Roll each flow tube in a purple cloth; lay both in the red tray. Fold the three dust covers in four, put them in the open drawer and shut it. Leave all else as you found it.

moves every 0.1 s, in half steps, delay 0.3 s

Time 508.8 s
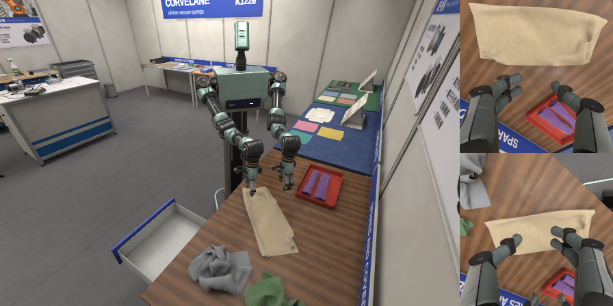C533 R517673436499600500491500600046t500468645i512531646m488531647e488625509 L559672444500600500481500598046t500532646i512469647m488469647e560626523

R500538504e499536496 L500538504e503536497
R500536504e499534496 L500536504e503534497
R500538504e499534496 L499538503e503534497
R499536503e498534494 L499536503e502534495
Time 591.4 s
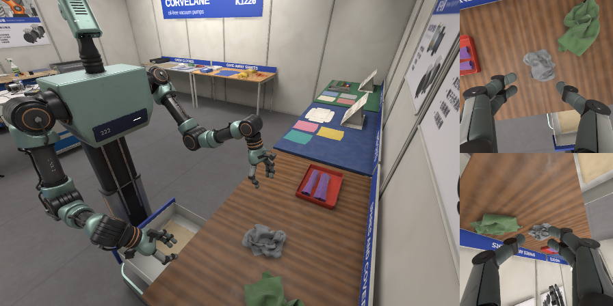C533 R442666355556579525460500591036t500473646i512526647m488526647e342636382 L526639412523596484428505431063t500541645i512460647m488461647e453614462

L487586511509504512500
L487582511511502511500t500499500
L490558508507502508500
L495522504
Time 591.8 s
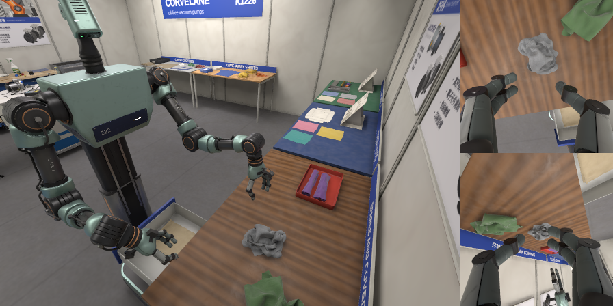C533 R442666355556579525460500591036t500473646i512526647m488526647e342636382 L524659414513599490426503433061t500540646i512461647m488461647e451617464

hold
hold
hold
hold
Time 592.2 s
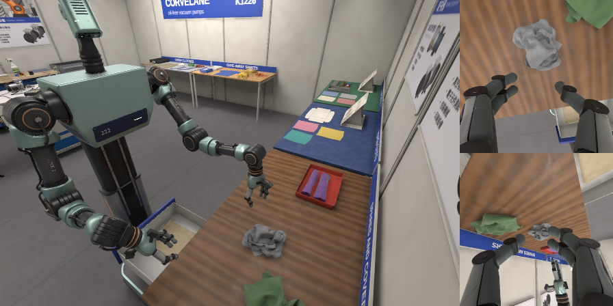C533 R442666355556579525460500591036t500473646i512526647m488526647e342636382 L523669416508599494425502434060t500539645i512461647m488461647e452616464

hold
L500498500
hold
hold
hold
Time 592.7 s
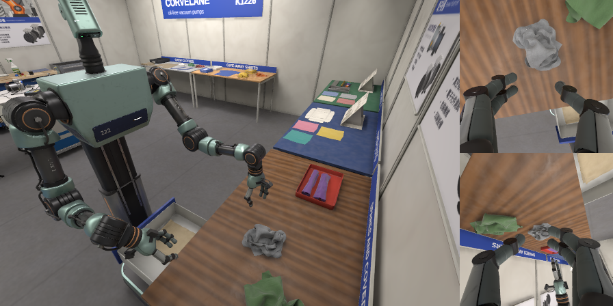C533 R442666355556579525460500591036t500473646i512526647m488526647e342636382 L523669416509599494425503434061t500539645i512461647m488461647e452617464

L494498502
L491498504 B502501500
L486498503 B505502500
L484498504 B508504500
L484500504 B509505499
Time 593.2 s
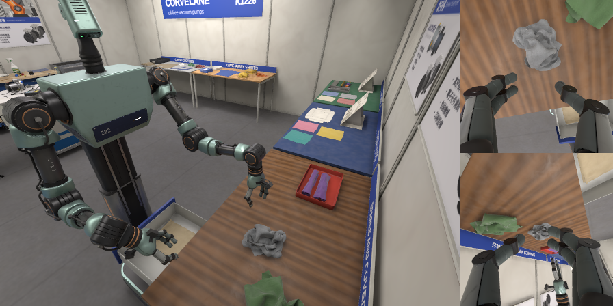C533 R442666355556579525460500591036t500473646i512526647m488526647e342636382 L522669416509599494425503434061t500539645i512461647m488461647e452617464

L481502505 B510505499
L472498506 B512505500
L469496508 B513506500
L469498508 B513507499
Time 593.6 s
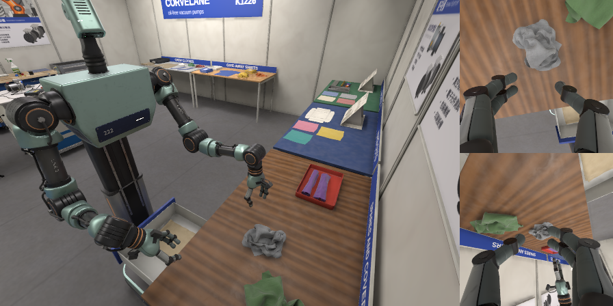C533 R445666355556579525460500592036t500473646i512526647m488526647e346635382 L523669415509599494425503434061t500539645i512461647m488461647e452619464

L468498506 B513507499
L468498506 B514507500
L471498507 B513506500
L474500506 B512506499
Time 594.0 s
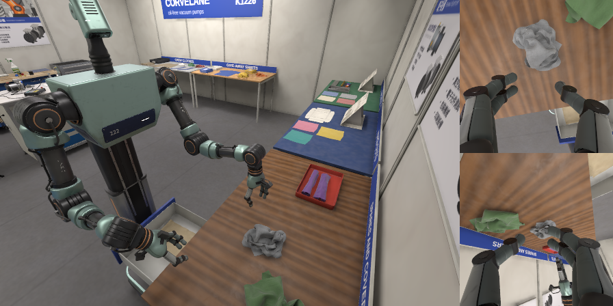C533 R451666354556579525460500592036t500473646i512526647m488526647e351636381 L522669416509599494425503434061t500539645i512461647m488461647e453623465

L474498506 B511505499
L474496506 B510505500
L481498505500498500500 B508504500
L486498503 B506503500
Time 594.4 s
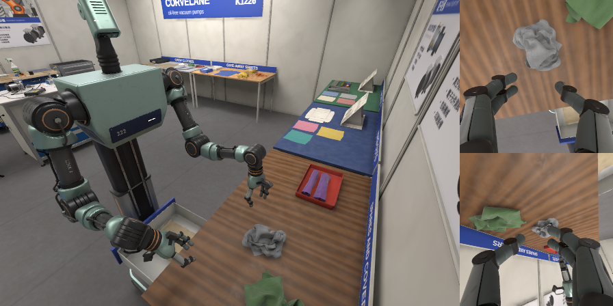C533 R458666353556579524460500592036t500473646i512526647m488526647e358636380 L523669416509599494424503435061t500539645i512461647m488461647e453626464

L491498504 B503501500
hold
R496498501
hold
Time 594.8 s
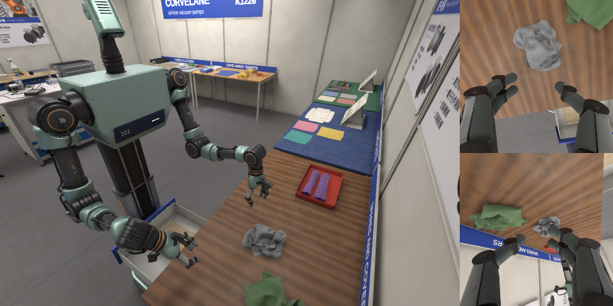C533 R461666352556579524460500592036t500473646i512526647m488526647e362636380 L523669416509599494425503434061t500539645i512461647m488461647e454627464

hold
hold
hold
R499506503e502508499 L499506503e502506499
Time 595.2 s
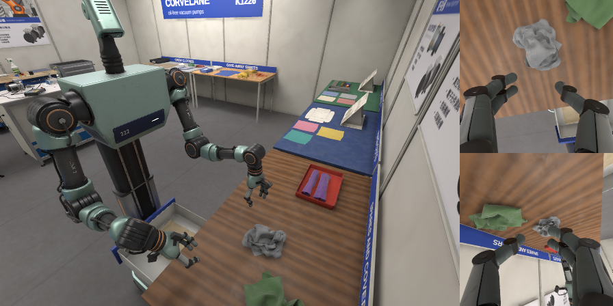C533 R461666352556579524460500592036t500473646i512526647m488526647e362636380 L522669416509599494425503434061t500539645i512461647m488461647e453627464

R496520501e502522499 L497520503e502522499
R496536501e502536499 L497536503e502536499
R498546501e503542501 L498546501e502542499
R501550502e503542501 L500550500e502542499
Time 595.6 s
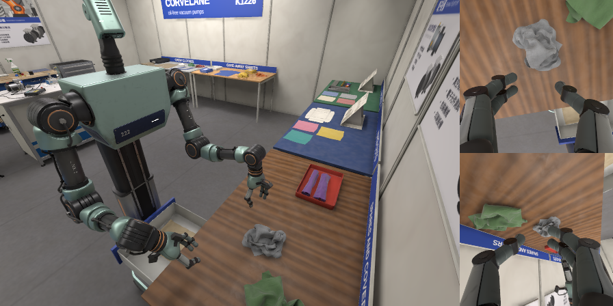C533 R461668352556579525460500592036t500473646i512526647m488526647e362636380 L522670416509599494425503434061t500539645i512461647m488461647e454628464

R501546502e503542501 L500546500e502542499
R499540503e502542499 L499540503e502542499
R496536501e502540499 L499536503e502540499
R496536501e501540497 L497536503e502540499
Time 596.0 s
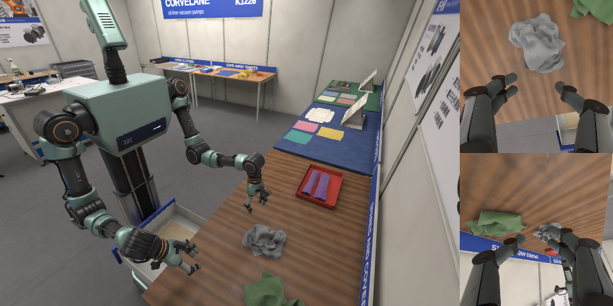C533 R461679352556579525460500592036t500473646i512526647m488526647e362645380 L522681416509599494425503434061t500539645i512461647m488461647e453636464

R498532501e503540497 L498532501e503540497
R500518500e505532496 L498518501e503530497
hold
R499498503
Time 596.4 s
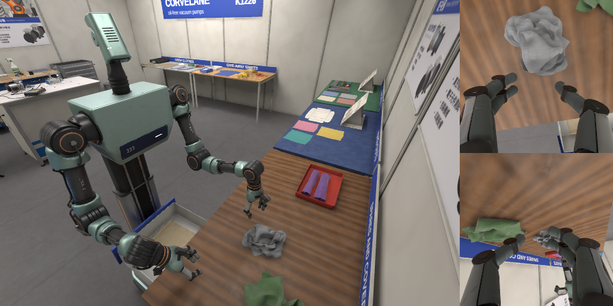C533 R461687352556579525460500592036t500473646i512526647m488526647e362654380 L522690416509599494425503434061t500539645i512461647m488461647e453646464

hold
hold
hold
L503516497501496502500t500504500i500497500m500497500
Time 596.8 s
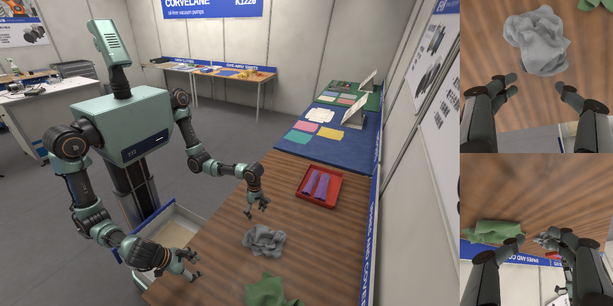C533 R461689352556579524460500592036t500473646i512526647m488526647e362658380 L522691416509599494425503434061t500539645i512461647m488461647e453650464

L508534493501492504500
L510538492501490504500
L510536492501490504500
L510536492501490504500
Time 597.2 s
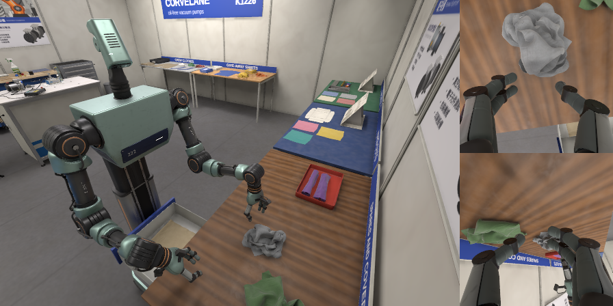C533 R461689352556579524460500592036t500473646i512526647m488526647e362658380 L523694415508600495426502432063t500541645i512460647m488460647e454649464

L508538493501490504500
L505530496501494502500
L500524500
L498522501
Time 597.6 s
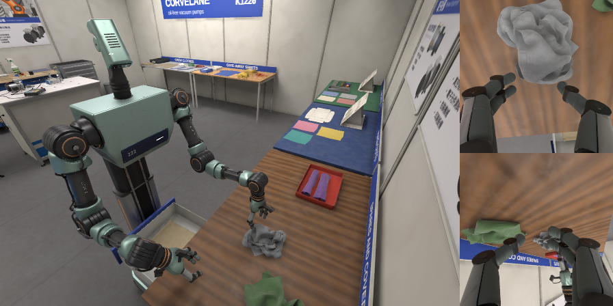C533 R461689352556579524460500592036t500473646i512526647m488526647e362658380 L525704413504600497432501426067t500543645i512459647m488459647e459647462

L498522501
L498520501
L499522503
L499522503
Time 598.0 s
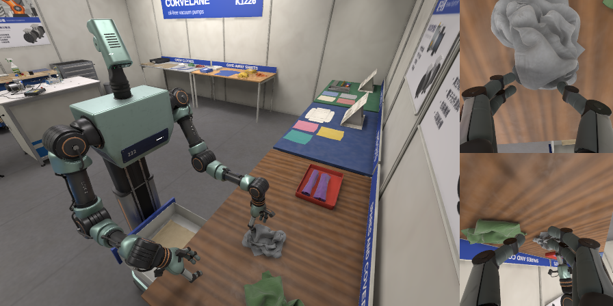C533 R461689352556579524460500592036t500473646i512526647m488526647e362658380 L525709412504600497433501426067t500543645i512459647m488459647e459646462

L500518500
L498510501
L498502501
hold
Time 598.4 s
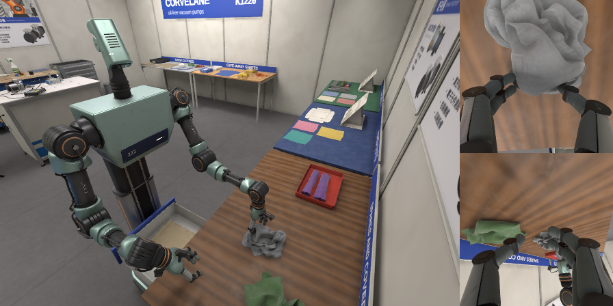C533 R461689352556579524460500592036t500473646i512526647m488526647e362658380 L526714412504600497433501426067t500543645i512459647m488459647e460646462

hold
Lt500496500i500504500m500504500
Lt500495500i500505500m500505500
Lt500495500
Lt500495500i500505500m500505500
Lt500495500i500505500m500505500
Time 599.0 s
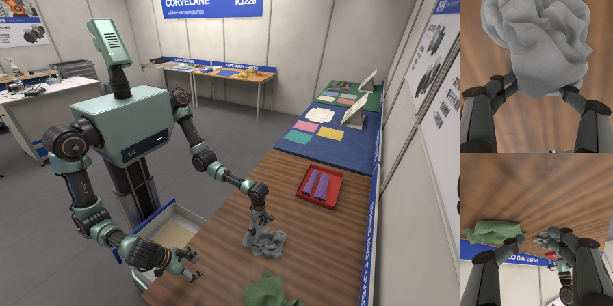C533 R461689352556579524460500592036t500473646i512526647m488526647e362658380 L526715412504600497433501426066t500542645i512459647m488459647e460646462

Lt500495500i500505500m500505500
Lt500495500i500505500m500505500
Lt500495500i500506500m500506500
Lt500495500i500506500m500506500
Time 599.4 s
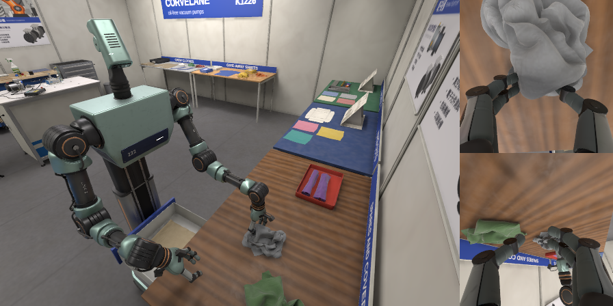C533 R461689352556579524460500592036t500473646i512526647m488526647e362658380 L526715412504600497433501426054t500536645i512465647m488465647e460646462

Lt500495500i500506500m500506500
Lt500495500i500506500m500506500
Lt500495500i500506500m500506500
Lt500495500i500506500m500506500
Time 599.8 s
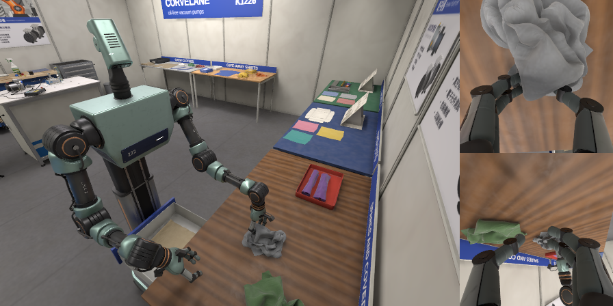C533 R461689352556579524460500592036t500473646i512526647m488526647e362658380 L526715412504600497433501426042t500530646i512471647m488471647e460646462

Lt500495500i500506500m500506500
Lt500495500i500506500m500506500
Lt500495500i500506499m500506499
Lt500495500i500506499m500506499
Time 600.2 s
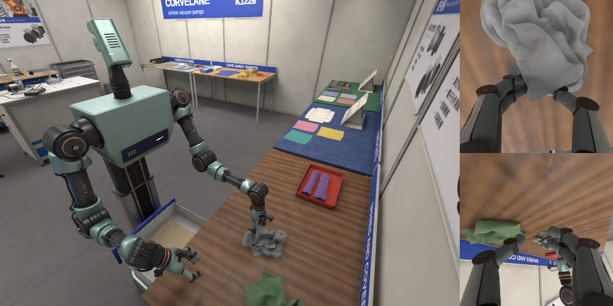C533 R461689352556579524460500592036t500473646i512526647m488526647e362658380 L526715412504600497433501426029t500524646i512478647m488478647e460646462

Lt500495500i500506500m500506500
Lt500495500i500505500m500505500
Lt500495500i500505500m500505500
Lt500494500i500506500m500506500
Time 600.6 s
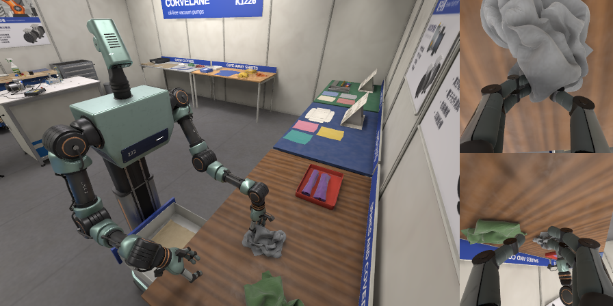C533 R461689352556579524460500592036t500473646i512526647m488526647e362658380 L526715412504600497433501426017t500519646i512485647m488485647e460646462

Lt500494499i500506499m500507499
Lt500493499i500506499m500507499
Lt500493499i500507499m500508499
Lt500498499
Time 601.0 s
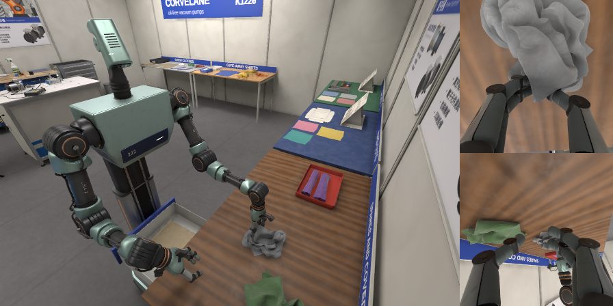C533 R461689352556579524460500592036t500473646i512526647m488526647e362658380 L526715412504600497433501426008t500514646i512490647m488489648e460646462

Li500507499m500509499
Lt500491496i500506497m500508496
Lt500480491i500513493m500514492
Lt500471485i500519489m500520488
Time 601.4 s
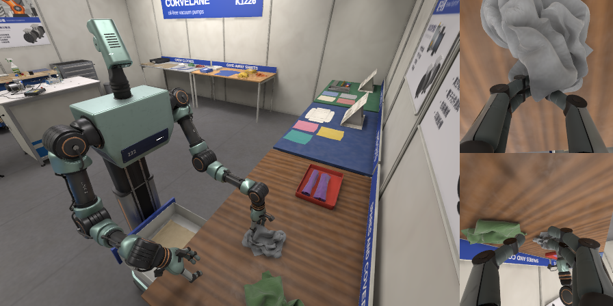C533 R461689352556579524460500592036t500473646i512526647m488526647e362658380 L526715412504600497433501426003t500513647i512493648m488492649e460646462

Lt500469483i500522488m500523487
hold
Lt500471483
hold
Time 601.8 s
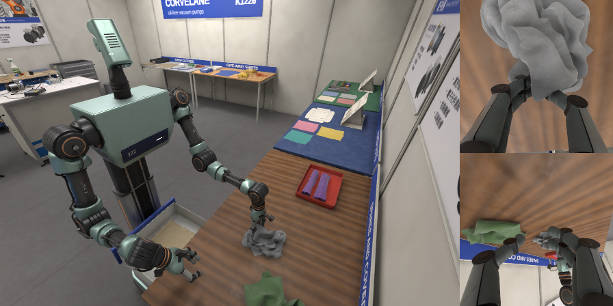C533 R461689352556579524460500592036t500473646i512526647m488526647e362658380 L526715412504600497433501426001t500512646i512494647m488494648e460646462

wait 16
R498488501e504490499 L499488503e500490500
R498472501e504474499 L499472503e500474500
R499458503e504462499 L499458503e502462499
R499448503e504460499 L496450501e499458498
R499450503e503458497 L496450501e499458498
R498456501e504458499 L498454501e502458499
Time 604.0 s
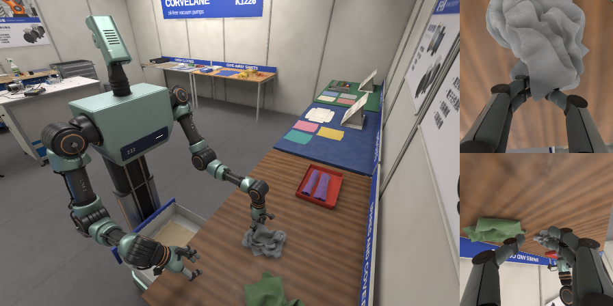C533 R461685352556579524460500592036t500473646i512526647m488526647e362655380 L526711412504600497433501426001t500512646i512494647m488494648e460644462

R498458501e502460499 L501458502e504458499
R498460501e502460499 L501460502e504458499
R499460503e502460499 L498460501e502458499
R499464503e503460501 L498462501e502458499
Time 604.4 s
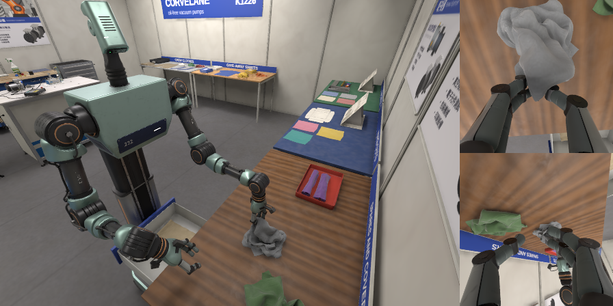C533 R461675352556579524460500592036t500473646i512526647m488526647e362646379 L525700412504600497433501426001t500512646i512494647m488494648e460635462

R499478503e501466504 L499476503e504464499
L499490503
hold
hold
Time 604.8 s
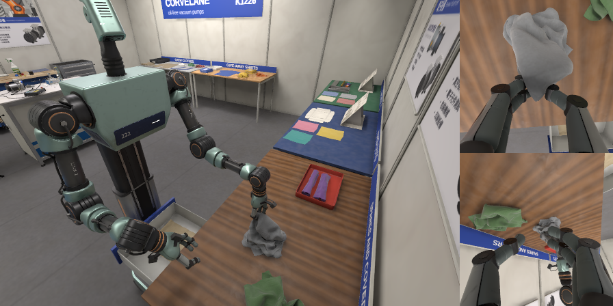C533 R461667352556579524460500592036t500473646i512526647m488526647e362638379 L526693412504600497433501426001t500512646i512494647m488494648e460626462

hold
hold
hold
L501460504498500494500
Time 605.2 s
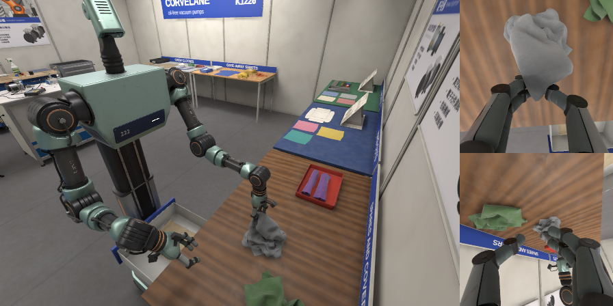C533 R461667352556579525460500592036t500473646i512526647m488526647e362636380 L526692412504600497433501426001t500512646i512494647m488494648e460624462

L506424504495498491500
L508410505495498491500
L508412505495500491500
L510412505495500491500
L510410505495500491500
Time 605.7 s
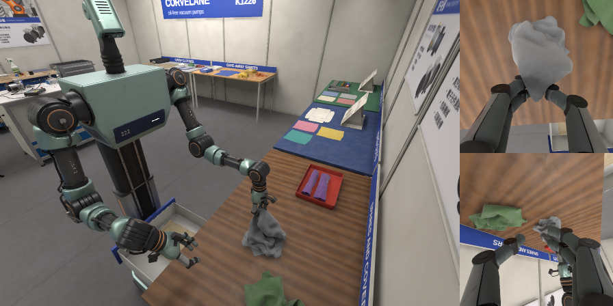C533 R461667352556579525460500592036t500473646i512526647m488526647e362636380 L527684412508600495433501425001t500512646i512494647m488494648e458625463

L510412505495500491500
L510412505495500491500
L509414507490500487500
L507416508488500481500
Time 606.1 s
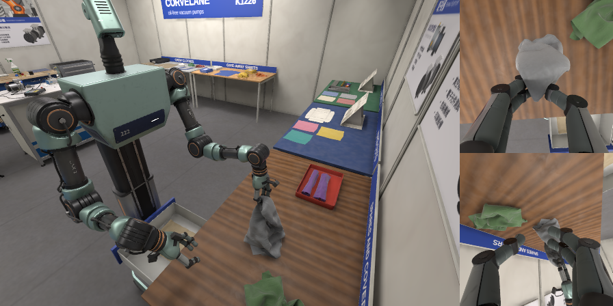C533 R461667352556579525460500592036t500473646i512526647m488526647e362636380 L529665413514599491434503425001t500512646i512494647m488494648e457626463

L505414509488500479500
L505414509486500480500
L505416509486500480500
L507414508486500480500
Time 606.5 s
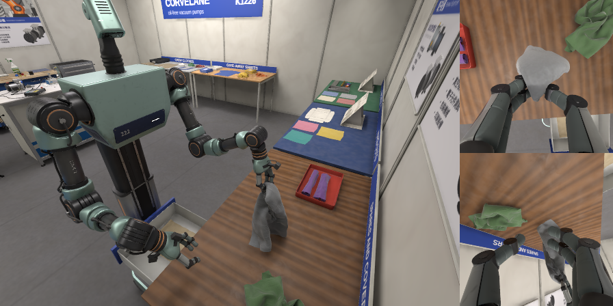C533 R461667352556579525460500592036t500473646i512526647m488526647e362636380 L532646414524596484434504425001t500512646i512494647m488494648e458625463

L507414508486500480500
L505424509488500481500
L502450506493500488500
hold
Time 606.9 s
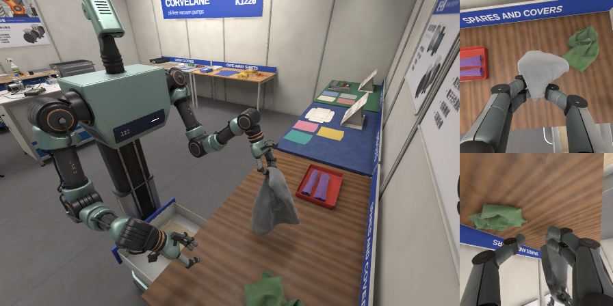C533 R461667352556579525460500592036t500473646i512526647m488526647e362636380 L534627415539588474435507424001t500512646i512494647m488494648e458625464

hold
hold
hold
hold
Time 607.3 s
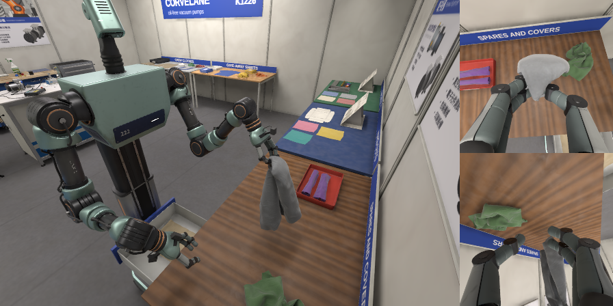C533 R461667352556579524460500592036t500473646i512526647m488526647e362636380 L535616416547583469435508424001t500512646i512494647m488494648e460624463

hold
hold
hold
hold
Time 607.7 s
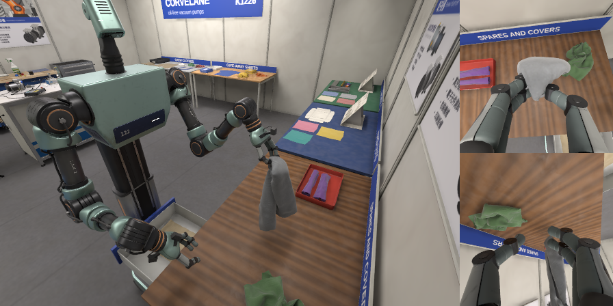C533 R461667352556579524460500592036t500473646i512526647m488526647e362636380 L535617416547583469435508424001t500512646i512494647m488494648e460624463

hold
hold
L498514505501500504500
L497530508505500509500
